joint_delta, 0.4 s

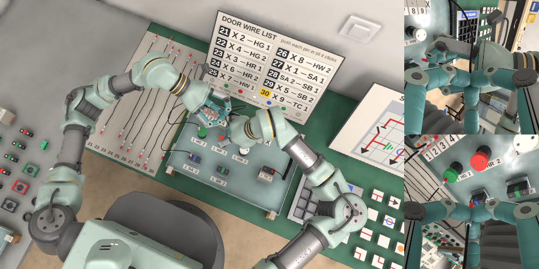R joints 83 33 -76 104 -111 97 11, 471 -55 189, -7 39 -92, -88 -46 -13, 0, tips 0 -9 132, 6 3 132, -7 5 132. L joints 67 28 -47 103 -106 83 -13, 498 -29 297, 1 -85 -53, 58 -43 69, 0, tips 0 5 133, 6 -5 134, -9 -5 130. Torso joints 385. Base. Camera 191 -98 1196, 24 11 -96, 41 -91 0

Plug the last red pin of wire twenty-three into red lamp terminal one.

R535405400463402532534501t500512491i485492485m516489484 L403589509491550478363501t500495497i494505495m501501499 B500500500
